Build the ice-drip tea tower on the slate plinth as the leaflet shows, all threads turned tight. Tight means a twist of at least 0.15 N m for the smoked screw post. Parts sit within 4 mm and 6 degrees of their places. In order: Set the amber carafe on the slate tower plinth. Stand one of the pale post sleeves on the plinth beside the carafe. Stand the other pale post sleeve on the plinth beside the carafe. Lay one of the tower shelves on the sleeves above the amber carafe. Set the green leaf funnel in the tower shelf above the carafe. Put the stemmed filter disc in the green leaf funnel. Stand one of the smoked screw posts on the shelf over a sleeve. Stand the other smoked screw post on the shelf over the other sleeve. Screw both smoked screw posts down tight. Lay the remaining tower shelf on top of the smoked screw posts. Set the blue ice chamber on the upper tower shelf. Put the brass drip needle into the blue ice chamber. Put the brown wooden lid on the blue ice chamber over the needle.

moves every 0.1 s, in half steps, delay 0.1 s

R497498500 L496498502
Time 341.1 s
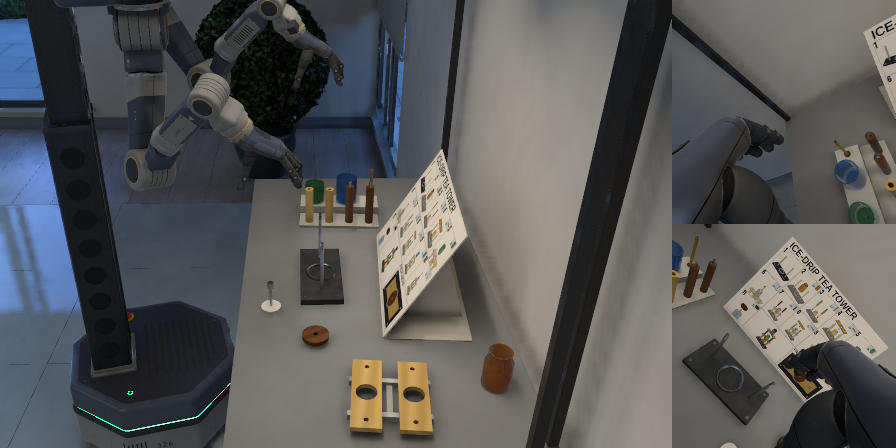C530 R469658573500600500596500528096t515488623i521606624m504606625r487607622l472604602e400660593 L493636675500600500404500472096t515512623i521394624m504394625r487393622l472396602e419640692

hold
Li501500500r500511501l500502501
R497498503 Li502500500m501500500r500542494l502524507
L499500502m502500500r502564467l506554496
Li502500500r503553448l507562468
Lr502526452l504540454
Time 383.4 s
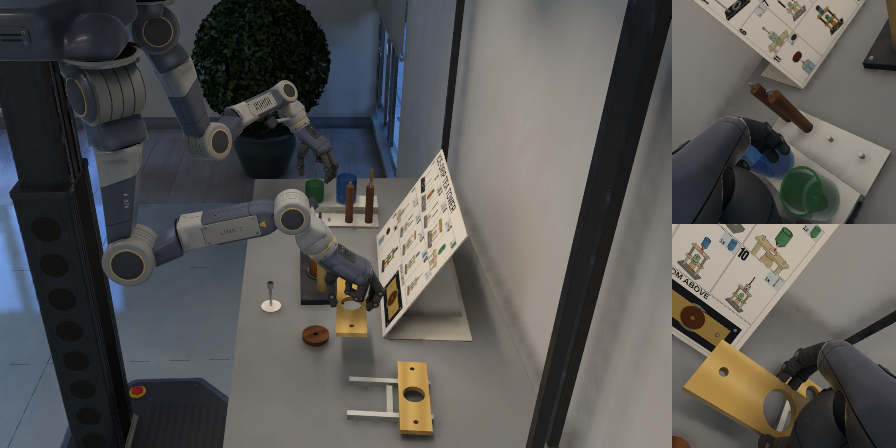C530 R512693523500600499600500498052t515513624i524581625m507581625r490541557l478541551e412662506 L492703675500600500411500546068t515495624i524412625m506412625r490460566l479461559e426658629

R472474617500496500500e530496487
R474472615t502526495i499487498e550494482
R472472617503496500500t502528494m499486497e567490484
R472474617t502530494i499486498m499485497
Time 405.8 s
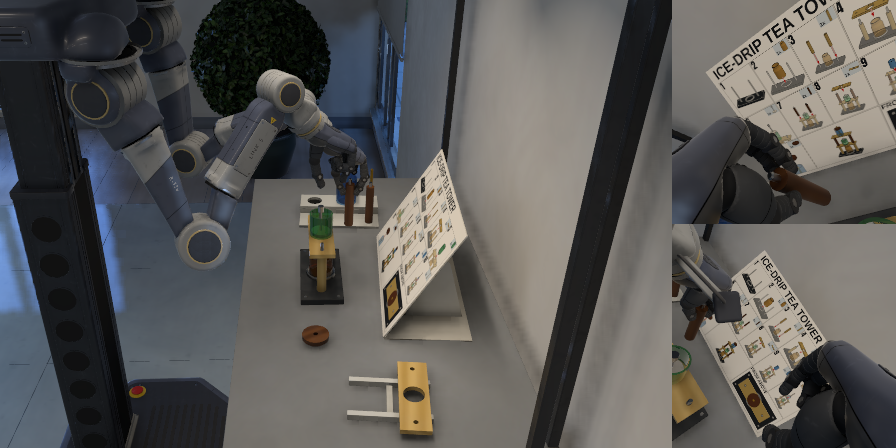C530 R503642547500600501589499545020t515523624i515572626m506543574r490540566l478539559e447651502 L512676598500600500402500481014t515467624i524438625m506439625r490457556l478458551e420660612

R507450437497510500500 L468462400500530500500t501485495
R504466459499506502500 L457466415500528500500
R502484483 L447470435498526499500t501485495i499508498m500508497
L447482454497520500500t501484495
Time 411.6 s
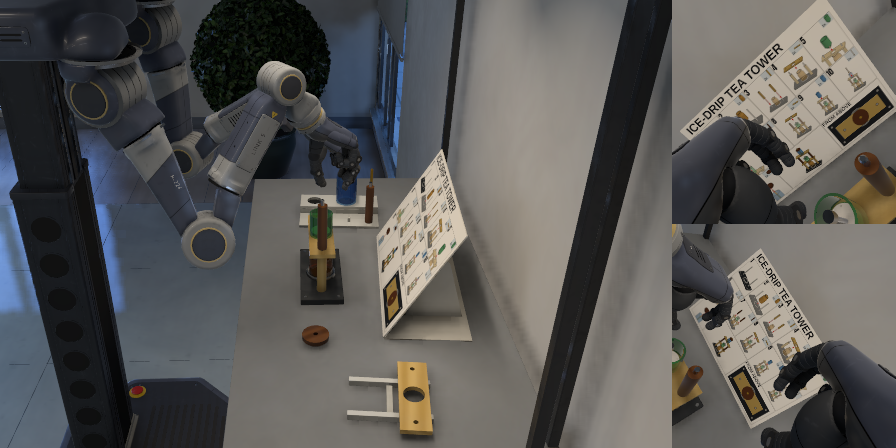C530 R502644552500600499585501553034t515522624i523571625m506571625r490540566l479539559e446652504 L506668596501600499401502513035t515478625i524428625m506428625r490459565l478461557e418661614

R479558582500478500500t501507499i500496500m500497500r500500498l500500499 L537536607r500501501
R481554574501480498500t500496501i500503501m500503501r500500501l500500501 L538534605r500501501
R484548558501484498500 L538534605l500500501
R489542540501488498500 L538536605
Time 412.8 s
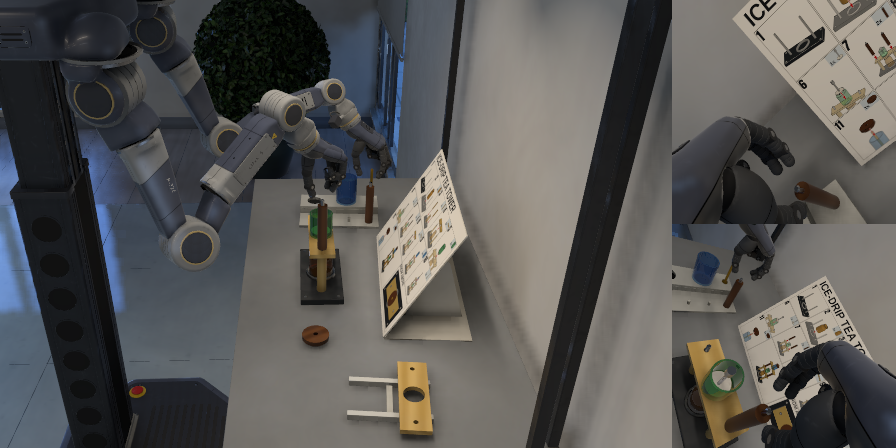C530 R497660571500600500573500568035t515522624i523572626m506571625r490540566l479539560e437657508 L528691655500600500401500512035t515478625i524428625m506428625r490460566l478461559e437654625

hold
hold
L498498499
hold
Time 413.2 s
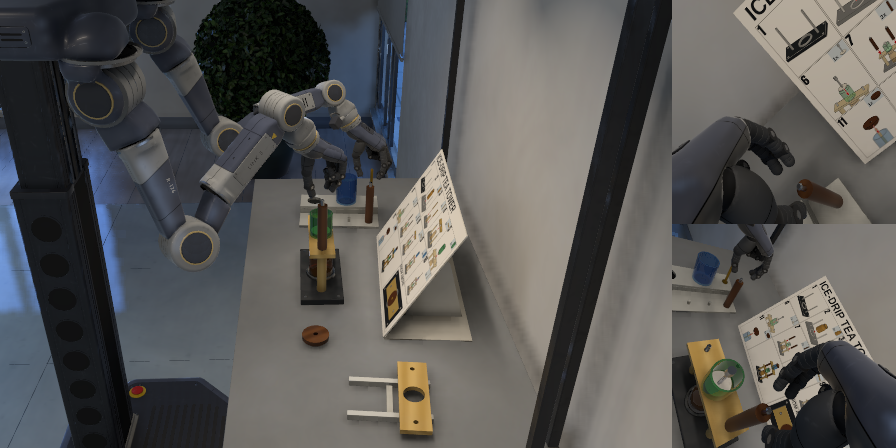C530 R497660571500600500573500568035t515522624i523572626m506571625r490540566l479539560e437657508 L529691655500600500401500512035t515478625i524428625m506428625r490460566l478461559e437654625

hold
R500500497 L498498499
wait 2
R498502499 L498500499
R497516500 L498516499
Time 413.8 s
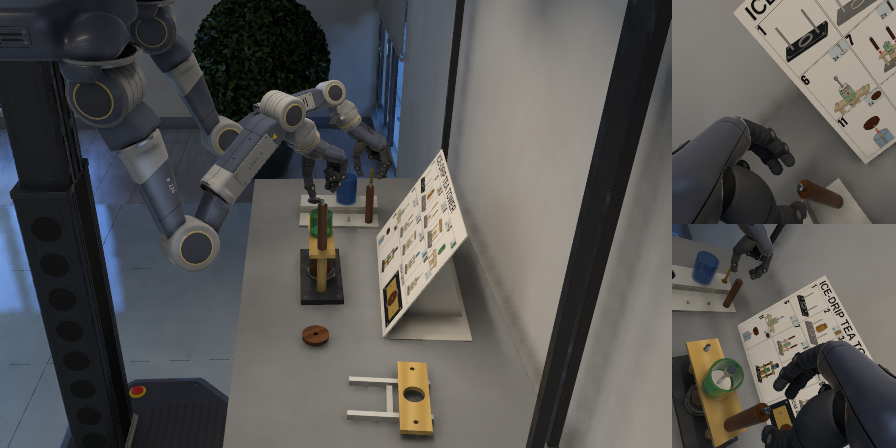C530 R497660571500600500573500568035t515522624i523572626m506571625r490540566l479539560e437657508 L529691655500600500401500512035t515478625i524428625m506428625r490460566l478461559e437654625

R496532502 L498534499
R496542502 L497544500
R497546500 L499546502
R498542499500500500500 L498542499
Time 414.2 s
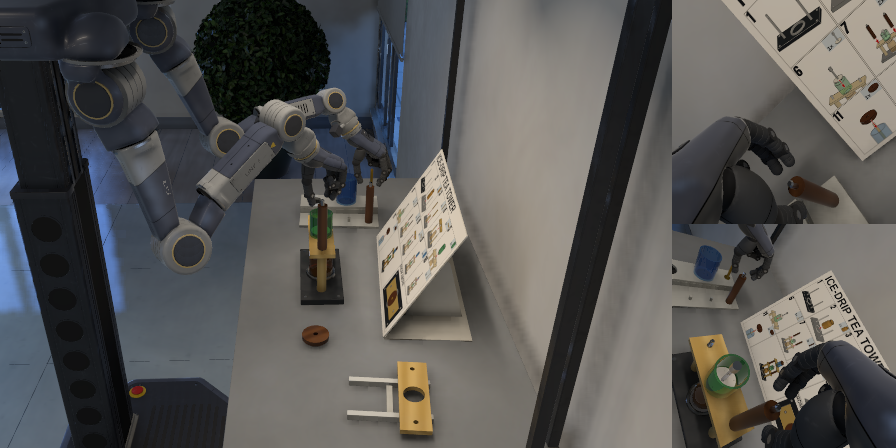C530 R497668571500600500573500568035t515522624i523572626m506571625r490540566l479539560e431659508 L529699655500600500401500512035t515478625i524428625m506428625r490460566l478461559e436655625

R498534499 L498532499
R498518499 L498518499
hold
hold
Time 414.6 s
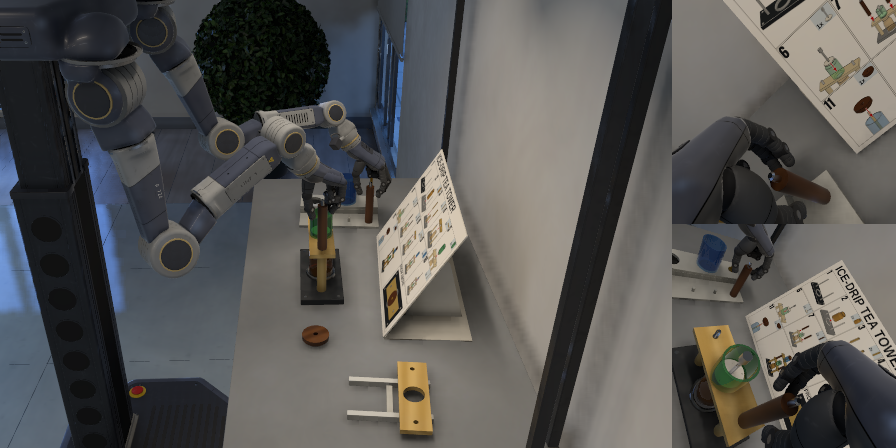C530 R497674571500600500573500568035t515522624i523572626m506571625r490540566l479539560e428660508 L529705655500600500401500512035t515478625i524428625m506428625r490460566l478461559e435655625

R496500499
hold
Lt500495500i500504500m501504500
Lt500488500i500512500m501512500
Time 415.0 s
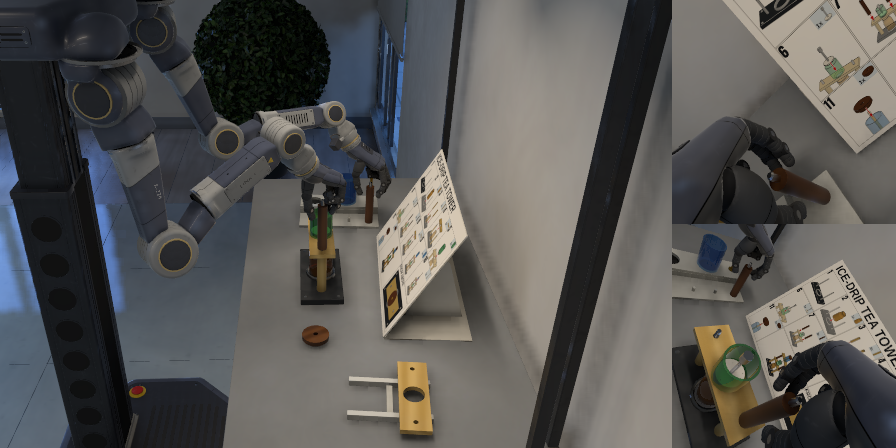C530 R497674571500600500573500568035t515522624i523572626m506571625r490540566l479539560e427660509 L529705655500600500401500512035t515478625i524428625m506428625r490460566l478461559e435655625

Li500512500
R498498499 Lt500491498i499504499m500504499r500500499l501500499
Lt500499500i500502500m500501500r501500500l501500500
Lt501491497i499504498m499504498r500500499l500500499
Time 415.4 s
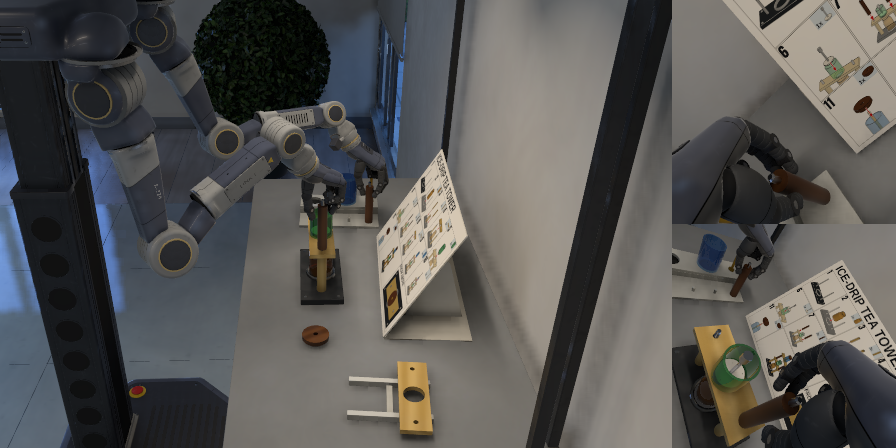C530 R497674571500600500573500568035t515522624i523572626m506571625r490540566l479539560e428660509 L529705655500600500401500512017t515469625i524437625m507437625r490460566l479461559e435655625

Lt501484495i499510497m499510497r500500497l500500498
Lt503474490i498514495m499513494
L498494499t502474489m499513494r500500497l501500497
L498480499t502475490r500500497
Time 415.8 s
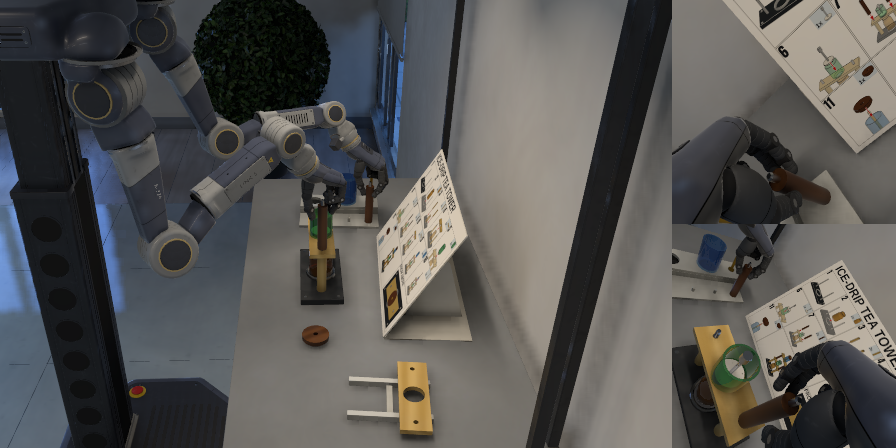C530 R497674571500600500573500568035t515522624i523572626m506571625r490540566l479539560e428660509 L529705655500600500401500512013t515467624i524439625m506439625r490460563l479461557e435655625

L497462497t502477491m500511495l501499498
L489450485500506500500r500500497l500499498
L478442470500510500500t502479492i498512496r500500497l500500498
L463442449500516500500t501480493i498511497m499510496l500500498e482510481
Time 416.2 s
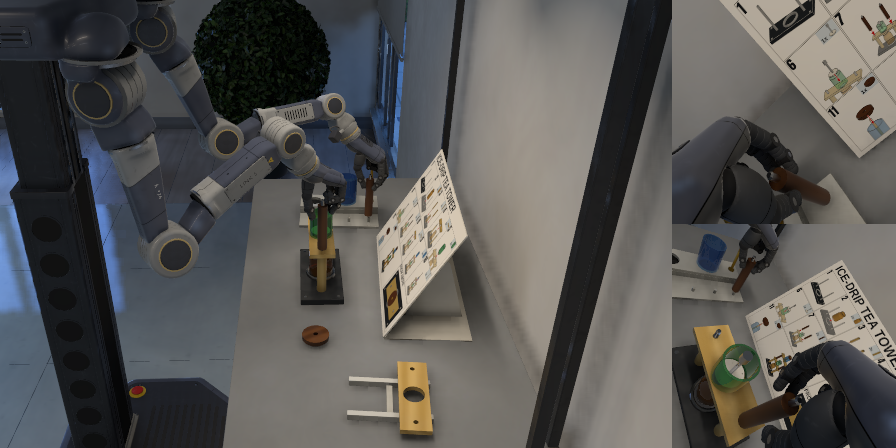C530 R497674571500600500573500568035t515522624i523572626m506571625r490540566l479539560e428660509 L527696653500600500401500515013t515467624i524439625m506439625r490460560l479460554e434656624

L451444431499522502500t501481493i498510497m499509496r500499497l500499498
L445446423499526502500t501482494l500499498
L444448419500526500500t501484495i498509497m500508497
L442450415499526502500t501485495r500499499l500499499
